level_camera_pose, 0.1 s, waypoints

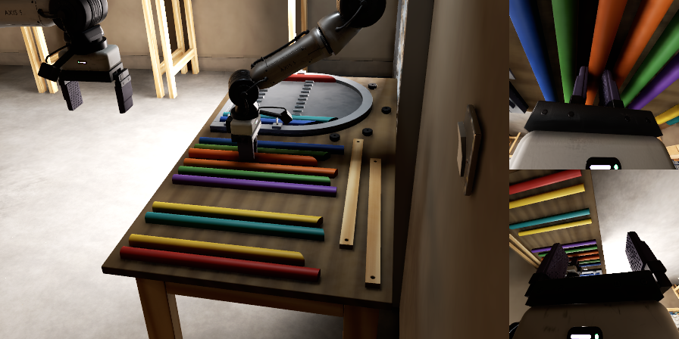R -310 371 910, 0 100 0, -97 0 24, 94. L -53 638 1183, 0 100 0, -24 0 -97, 21. Base. Camera 669, -3 50 86, 100 6 0
R423593478500600500403500524094 L487660546500600500476500403021 B500500500

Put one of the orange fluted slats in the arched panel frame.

L488646548500600500476501403000
